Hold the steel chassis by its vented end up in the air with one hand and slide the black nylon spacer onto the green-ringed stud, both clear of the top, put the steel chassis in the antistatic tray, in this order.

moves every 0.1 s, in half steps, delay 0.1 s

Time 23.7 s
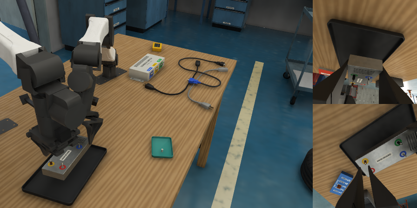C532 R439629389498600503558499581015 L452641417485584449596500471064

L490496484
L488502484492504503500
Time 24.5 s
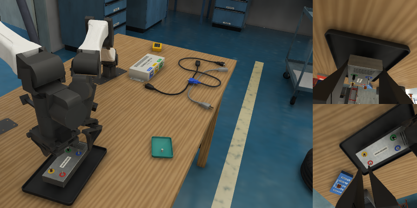C532 R439629389498600503558499581015 L451648418483586452596502471064

L490536494500502503500
L492536501503502503500
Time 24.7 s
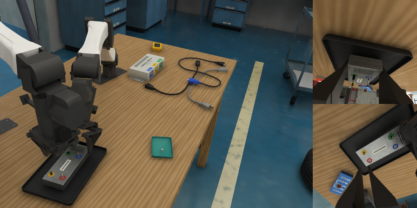C532 R439629389498600503558499581015 L451651418483586452596503471064

L493540508506500502500
L494540510
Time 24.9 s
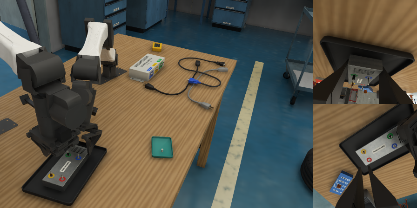C532 R439629389498600503558499581015 L451652417483586451596503471064

hold
L493538515
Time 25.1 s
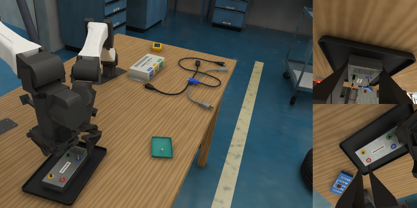C532 R439629389498600503558499581015 L451652417483585451596502471064

hold
L494538513
L492528509506500502500
L490520505503500503511
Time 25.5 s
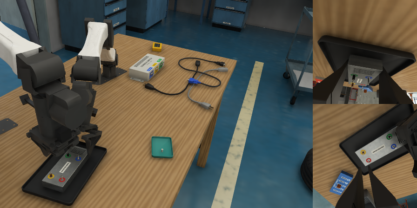C532 R439629389498600503558499581015 L451652417483585451596502471064

L492520503
L490518505
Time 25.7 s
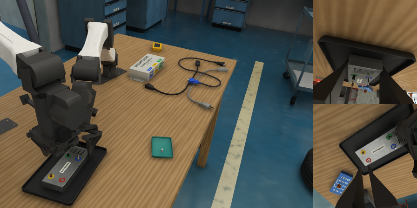C532 R439629389498600503558499581015 L451653417483585451596502471075

hold
L492510503
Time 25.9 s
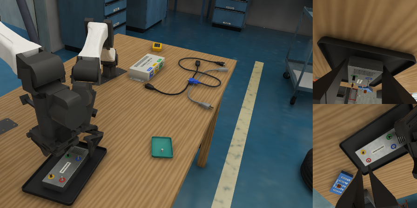C532 R439629389498600503558499581015 L451653417483585451596503471075

L499492502500502500500
L506468505497502500500
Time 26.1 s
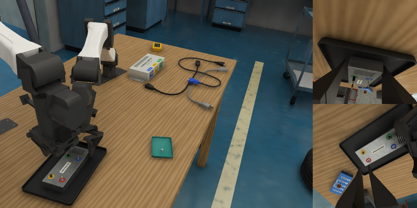C532 R439629389498600503558499581015 L451653417483585451596503471075

L507444517
L507418525
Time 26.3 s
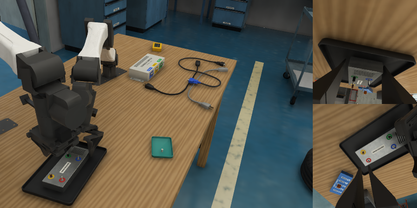C532 R439629389498600502558499581015 L452652418483586452596502471075

L514390539
L520376547
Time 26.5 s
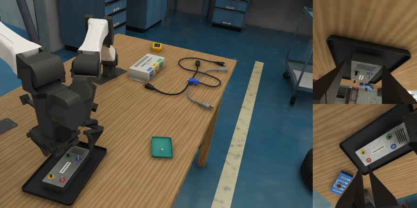C532 R439629389498600502558499581015 L452647420483586451595502470075

L520386544494500500500
L515412532
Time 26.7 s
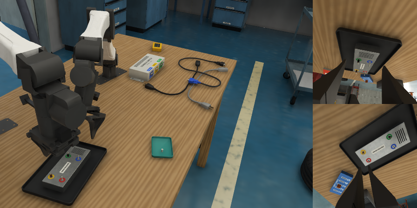C532 R439629389498600502558499581015 L453636424483585450595502470075

L507446519497500500500
L504468511
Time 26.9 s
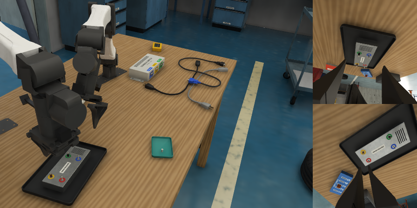C532 R439629389498600502558499581015 L454631426483585449596502471075

hold
hold
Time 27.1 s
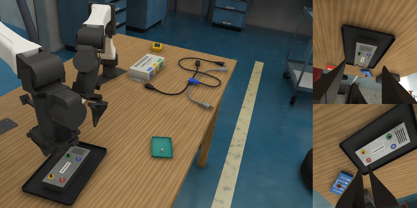C532 R439629389498600502558499581015 L454630426483585450596502471075

hold
hold
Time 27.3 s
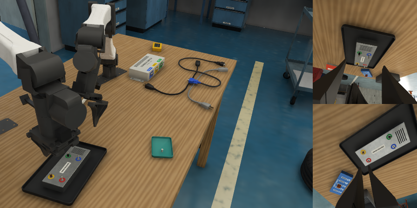C532 R439629389498600502558499581015 L454630426483585450596502471075

hold
hold
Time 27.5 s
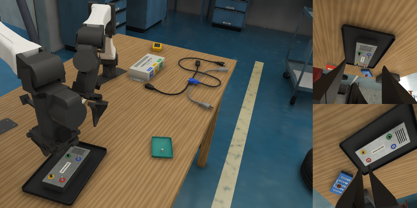C532 R439629389498600502558499581015 L454630426483585450596502471075

hold
hold
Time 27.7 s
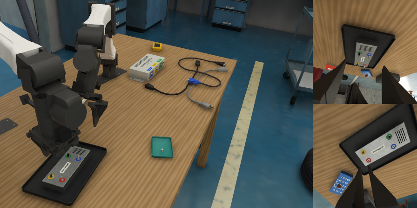C532 R439629389498600502558499581015 L454630426483585450596502471075

hold
hold
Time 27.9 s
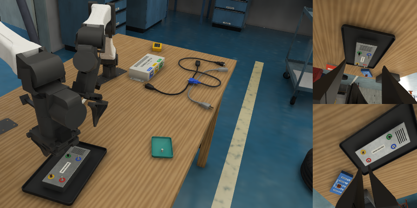C532 R439629389498600502558499581015 L454630426483585450596502471075

done
